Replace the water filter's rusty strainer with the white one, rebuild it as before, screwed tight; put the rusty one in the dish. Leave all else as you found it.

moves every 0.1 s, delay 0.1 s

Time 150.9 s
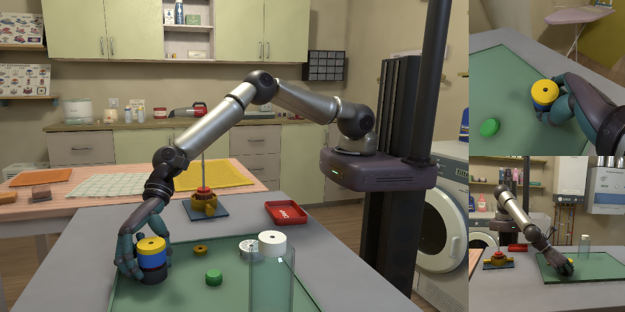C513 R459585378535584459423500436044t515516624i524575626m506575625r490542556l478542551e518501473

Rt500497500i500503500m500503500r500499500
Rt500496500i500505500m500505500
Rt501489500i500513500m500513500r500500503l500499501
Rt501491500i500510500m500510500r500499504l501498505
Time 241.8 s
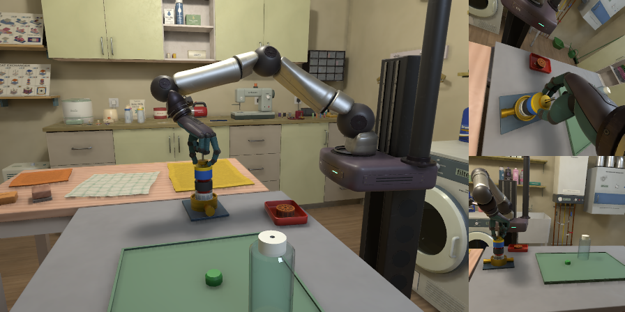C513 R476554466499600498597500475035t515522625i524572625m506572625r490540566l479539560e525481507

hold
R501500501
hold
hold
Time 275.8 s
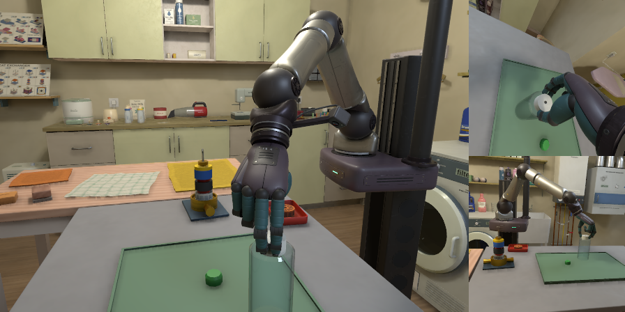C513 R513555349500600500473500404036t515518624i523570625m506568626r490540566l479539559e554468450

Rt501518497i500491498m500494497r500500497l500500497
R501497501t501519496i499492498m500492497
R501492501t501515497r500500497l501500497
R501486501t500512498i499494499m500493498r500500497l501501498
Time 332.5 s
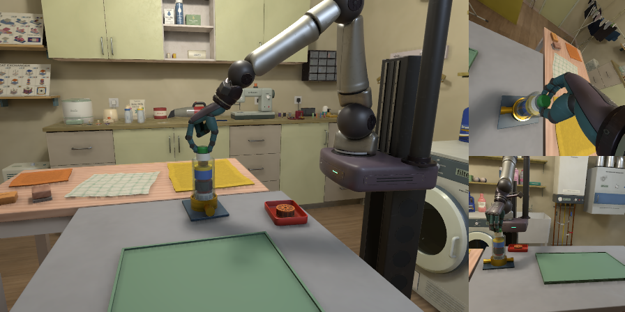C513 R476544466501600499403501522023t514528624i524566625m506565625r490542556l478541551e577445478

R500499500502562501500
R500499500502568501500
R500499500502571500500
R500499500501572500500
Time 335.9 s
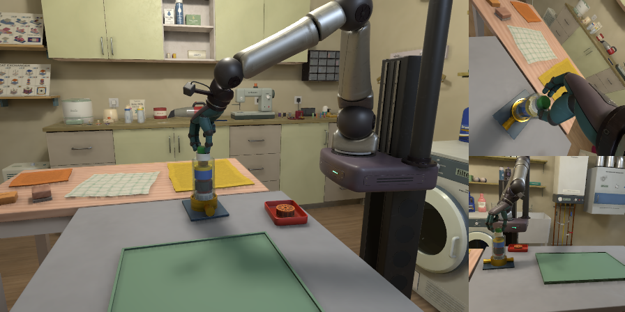C513 R476544466501600500430501572037t515521624i524573625m506573625r490540563l479539556e575452459

R502499500500445501500r500500502l500500502
R502498501500452501500
R501497501500458501500l501500501
R501497501500462501500
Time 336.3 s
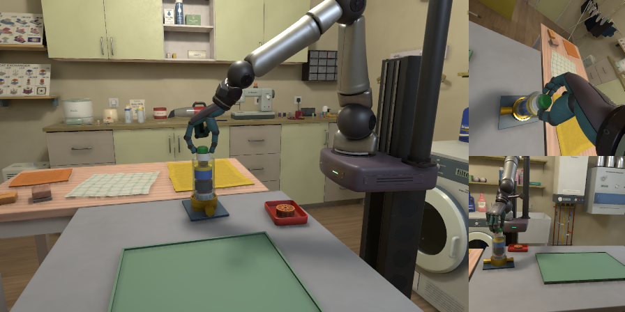C513 R476545466501600500401501515038t515520624i524573625m506573625r490540566l478540559e577445477

R500497502499464501500
R500497502499463501500
R500497502499462501500
R500497501499460501500
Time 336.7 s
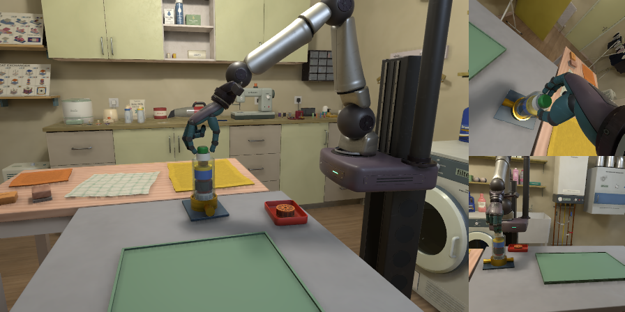C513 R476545466501600501404501473038t515520624i524573625m506573625r490541566l479539559e574444491

R501498500499456501500
R500498500499446500500
R501498500499437500500
R500498501499431500500
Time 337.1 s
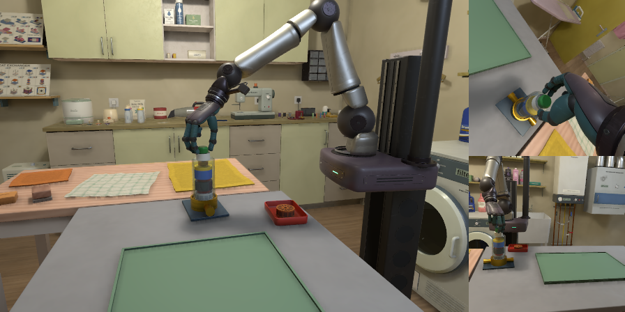C513 R476544466501600501428501431038t515520624i524573625m506573625r490541566l479539559e567447504

R501498502498428500500
R501499502499428500500
R501500503499427499500
R501501502500427499500
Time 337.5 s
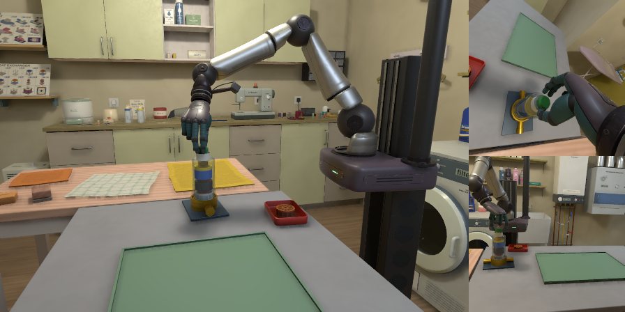C513 R476544465499600500498500400038t515520624i524573625m506573625r490541566l479539559e551457515

R501501502501428499500
R501501502501428499500
R502501501502432499500
R502501501502440499500
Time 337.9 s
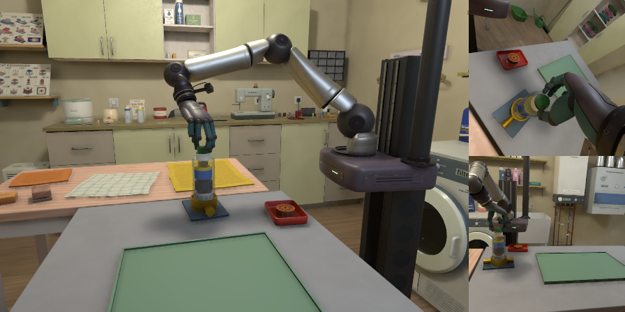C513 R476544466499600499571500430038t515520624i524573625m506573625r490541566l479539559e534472513

R502500501502454499500
R501500501502472499500
hold
hold
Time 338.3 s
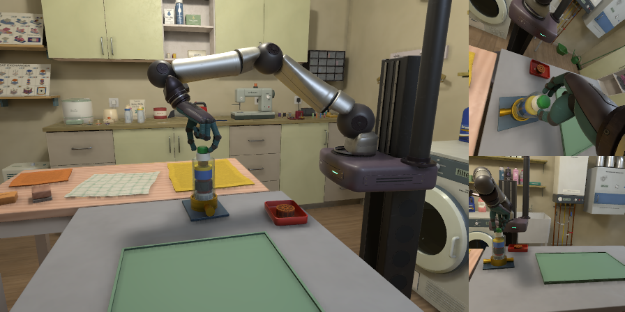C513 R476544466500600499598500479038t515520624i524573625m506573625r490541566l479539559e527479505

hold
hold
Rt500503500i500497500m500497500
R501500500500501500500t500504500i500496500m500496500
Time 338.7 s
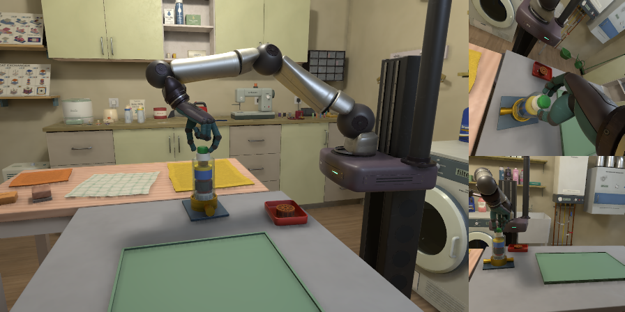C513 R476544466500600500599500483038t515520624i524573625m506573625r490541566l479539559e526479504

R501499500500503500500m500496500
R501499500500507500500t500503500i500496500m500496500
R501499501500517501500t500503500i500496500m500496500
R502499501500529501500i500496500m500496500
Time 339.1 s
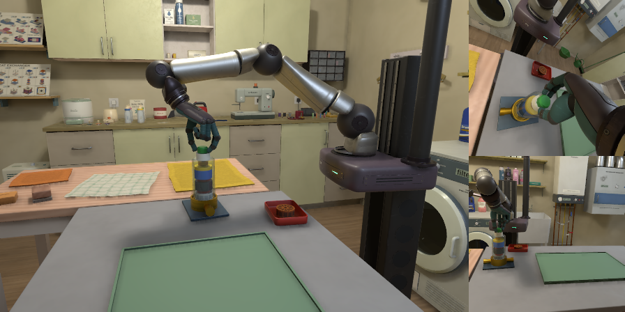C513 R476544466500600500598500480030t515524624i524568625m506569625r490541566l479539559e526479504

R502499501500545501500t500498500i500501500m500496500
R501500501499559500500t501500500i499500500m500501500
R501499501499568500500t502509498i499496499m500497499r500500499l500500499
R501499501499572500500t502519496i499491498m500493497r500500497l500500497
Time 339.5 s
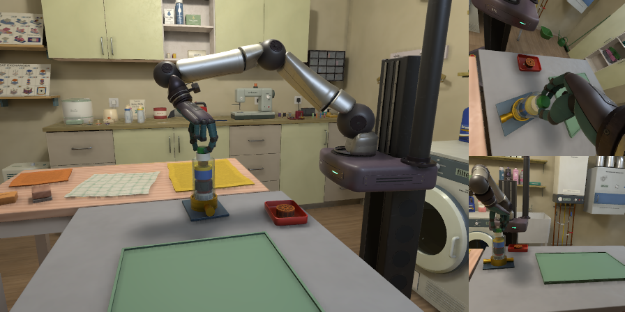C513 R476544466499600501581501441029t515523624i524567625m506566625r490541566l479539559e531474511

R501499501499574500500t502524493i499487497m500488496e554455511
R501499501499574500500m500490496r500500497
R501498501499574501500t504523493i498487496m500489496r500500497l501501498
R501499501499573501500i498488496l501501498
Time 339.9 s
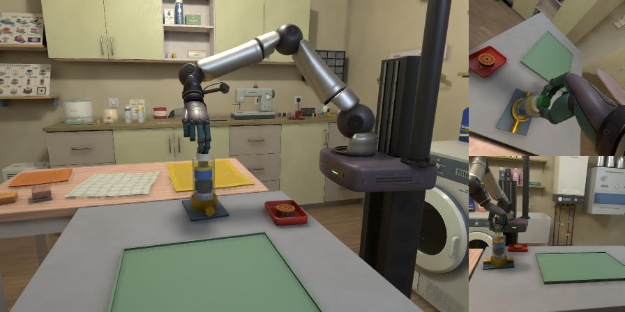C513 R476544466500600501513501401024t513526624i524565625m506565625r490540563l479540557e547460516

R501499501499565501500m499490496r500500497l501501498
R502499501500556501500r500500497l500500498
R502498501500548501500
R502499501500545501500t506524492r500501497l500500498
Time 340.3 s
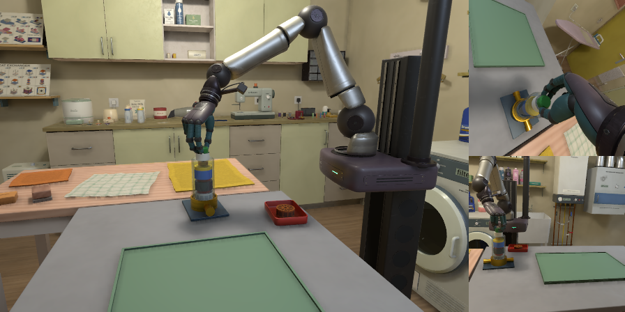C513 R476544466501600500442500419023t513526624i524565625m506564625r490540560l479541554e563449508

R502499501500542501500
R502499500500541501500
R502499500500539501500t505522493i498487496r500501499l500501499
R502499499500537501500
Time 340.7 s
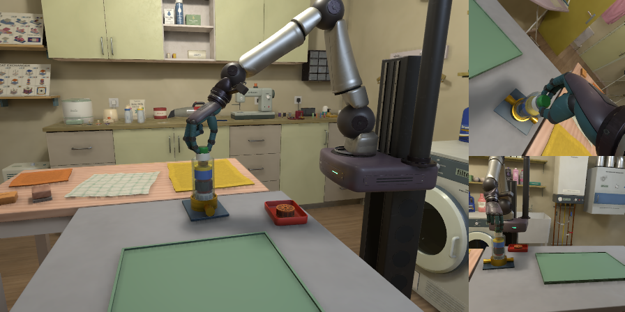C513 R476544466500600500410500456023t514527624i524566625m506565625r490541557l479541552e572445497

R502499499500536500500
R501499499501536500500t505522493r499501499l500501499
R501499499501538500500
R501498499501540500500
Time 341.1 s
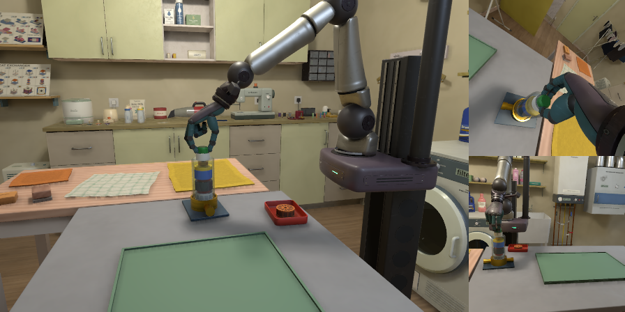C513 R476544466500600499400500496023t514527624i524566625m506565625r490542557l478542551e576444484

R501498499501542501500
R501498500501543501500
R501498499502543501500
R501498499501543500500
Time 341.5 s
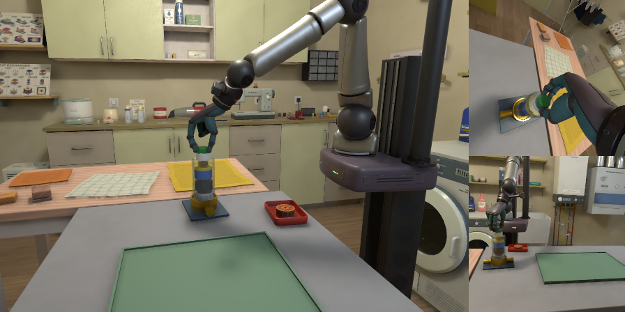C513 R476544466500600499409501541023t514527624i524566625m506564625r489543556l478542551e578447470

R501498499501543500500
R500498500501543500500
R500498500501543500500
R500498500500544500500
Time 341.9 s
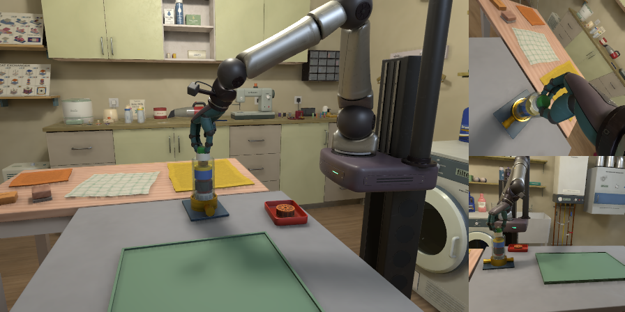C513 R476544466500600500439500579023t515527624i524566625m506564625r489543556l478542551e574453458

R500498500500544500500
R500498500500543500500
R500498500500543500500
R501498500500543499500t507523493i497486496
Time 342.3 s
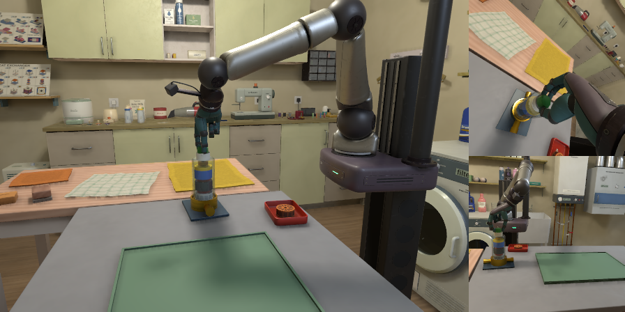C513 R476544466499600500483500599023t514527624i524566625m506564625r489543556l478542551e566461449

R501498500500543499500
R500498500500543499500
R501498500500541500500
R501499501500493500500
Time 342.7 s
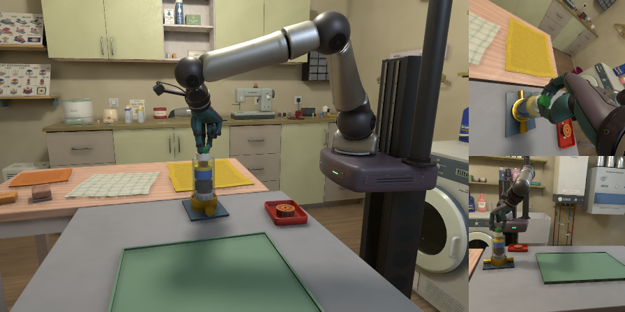C513 R476544466499600500531500595023t513527624i524565625m506565625r489543556l478542551e556470445

hold
Rt510523493
hold
Rt504523492m500492497
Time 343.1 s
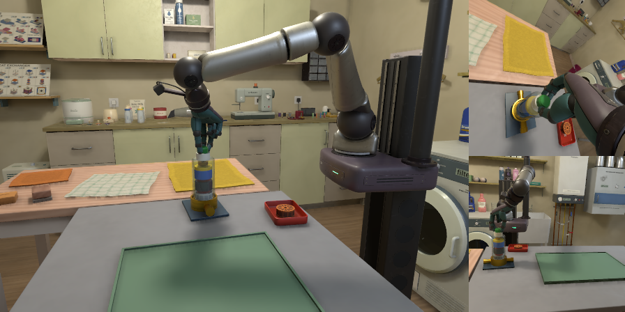C513 R476544466499600500527500596023t517527624i523566626m505563624r489543556l478542551e557470445

R500499501500502500500
R500499501500511500500
R500499501500522500500
R501499501500530500500
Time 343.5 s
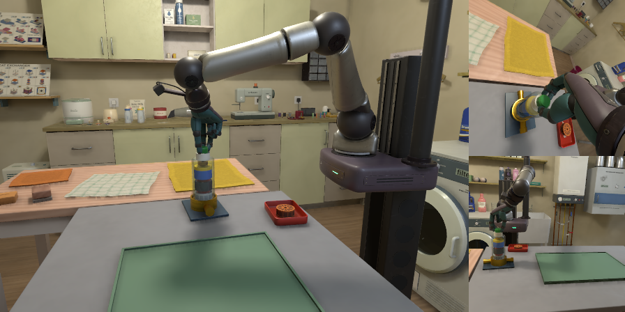C513 R476544466499600501529500596023t516527624i523566626m505564625r489543556l478542551e556470445

R501499501500532500500
R502499501500527500500
R502499501499520500500
R501499501500498500500
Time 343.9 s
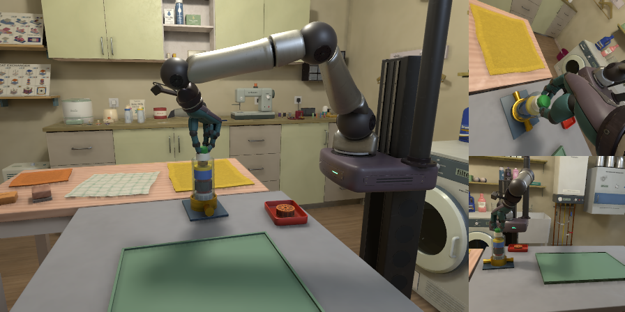C513 R476544466499600501558499582023t513527624i523565626m505564625r489543556l478542551e549475445

hold
hold
hold
hold
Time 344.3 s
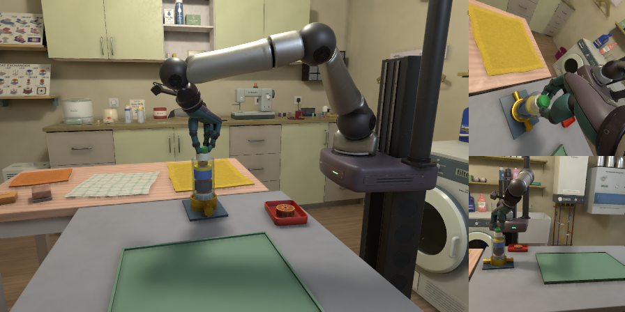C513 R476544466499600502556499583022t514527624i523565626m505564625r489543556l478542551e549475445

R501499501499509500500
R501499501500518500500
R501499502500525500500t508523493i498485495
R501499501500528500500
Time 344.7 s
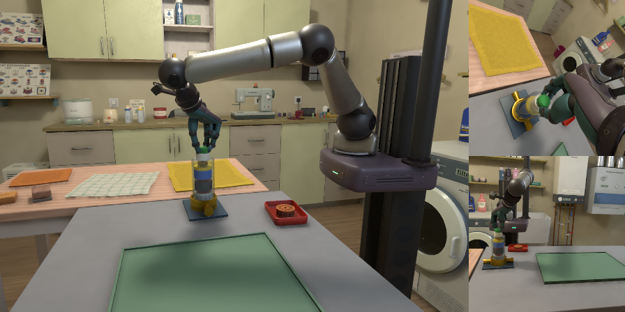C513 R476544466499600501562499578022t513527624i524565626m505564625r489543556l478542551e548476446

R501499501499529500500
R501499502499528500500t512523493
R501499502499520500500
hold
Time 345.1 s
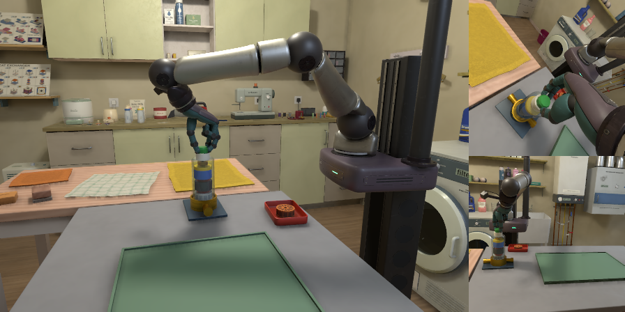C513 R476544466500600502583499556022t511527624i524564625m506564625r489543556l478542551e542480449

hold
Rt515524492
R501499501500502500500
hold
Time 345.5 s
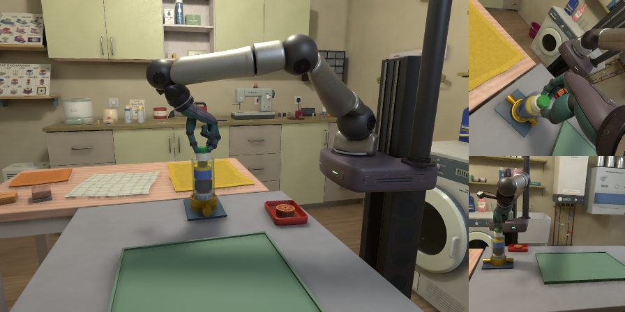C513 R476544466500600501588499548022t511527624i524564625m506564625r489543556l478542551e540481450

hold
hold
Rt508512498i498493498m500496499
Rt499500500i500499500m500500501
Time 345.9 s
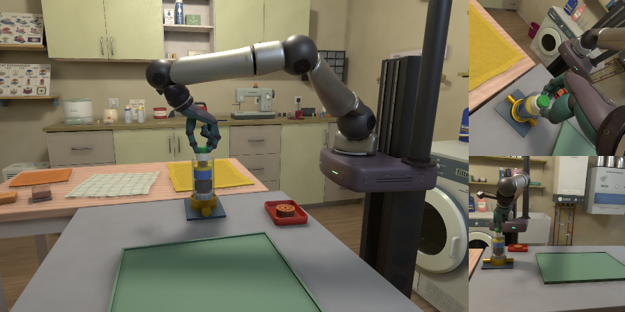C513 R476544466500600502588499548022t512527624i524564625m506564625r489543556l478542551e540481450

Rt500498500i500502500m500502500
Rt500496500i500504500m500504500
Rt502494500i500508500m500508500r500499502l500499501
Rt504494500i499508500m500507500r501497503l501498505
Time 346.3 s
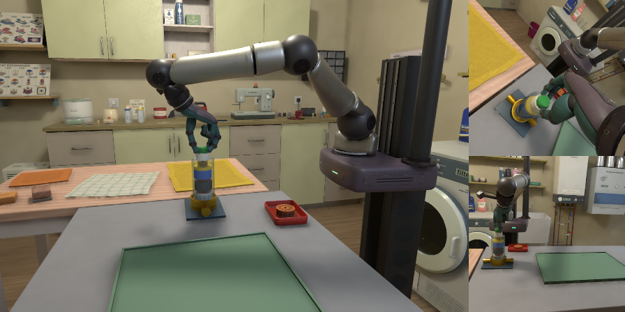C513 R476544466500600502588499547027t511524624i525567625m506566625r489543556l478542551e540481450

Rt503497500i499504500r500498506l500498503
Rr500499504l501498505
Rt501501500m501501500l500500503
Rr500500502
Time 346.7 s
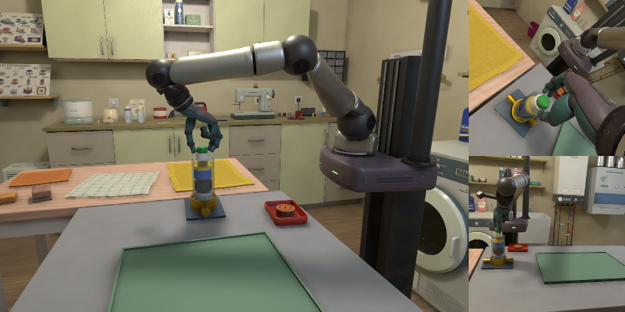C513 R476544466500600502588499547039t514519624i524573626m506573625r490540561l478540555e540481450

Rr500500502l500500502
hold
Rr500500502
Rr500500502l501500501
Rt500494501i500506500m500506500r500500502
R501495501500496500500t500482501i500518500m500518500r500500502
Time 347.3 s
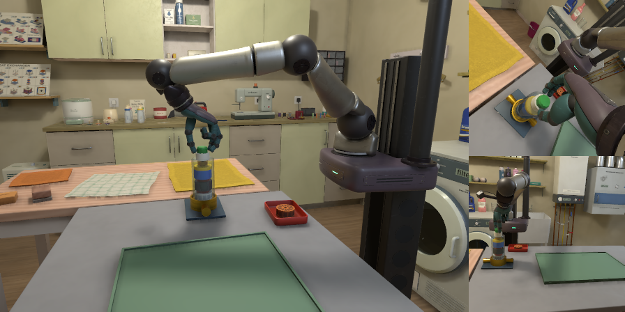C513 R476544466500600502588499547038t514520624i523573626m507574625r490540565l478540559e540481450

R501489501500492500500i500518500l500499501
R501481501500486501500m500512500
R502474501500480501500
R505469502500474500500
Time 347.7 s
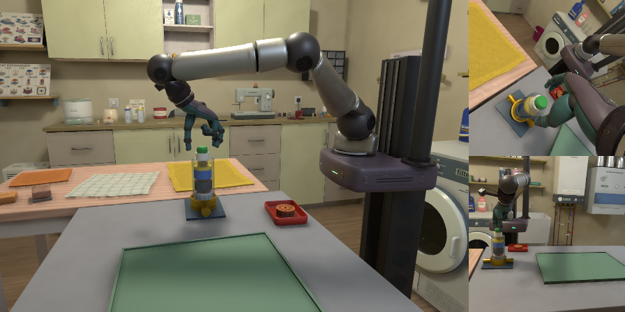C513 R476541466500600502583499556073t514503625i524591626m507591625r490540566l478539560e541480449

R508466503500470500500
R516467505500467500500
R523470507500466500500
R530475508500466500500
